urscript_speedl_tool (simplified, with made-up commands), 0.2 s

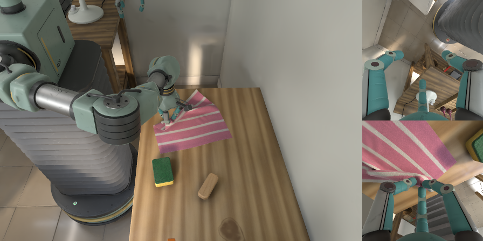R -53 717 597, 0 100 0, -90 0 -44, 11, tips 0 -24 147, 8 3 146, -8 3 146. L -228 507 1038, 0 100 0, -40 0 -92, 89, tips 0 53 147, 45 -26 147, -46 -27 147. Camera 1602, 0 77 63, 100 0 0

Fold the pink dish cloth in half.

right: speedl(in_tool([0.101, 0.064, 0.077, -0.03, 0.03, -0.72]), a=5)
right: rq_move(255)
right: set_thumb([0.000, 0.000, 0.000])
right: set_index([0.000, 0.000, 0.000])
right: set_middle([0.000, 0.000, 0.000])
left: speedl(in_tool([0.000, 0.000, 0.000, 0.00, 0.00, 0.00]), a=5)
left: rq_move(94)
left: set_thumb([0.000, 0.000, 0.000])
left: set_index([0.000, 0.000, 0.000])
left: set_middle([0.000, 0.000, 0.000])
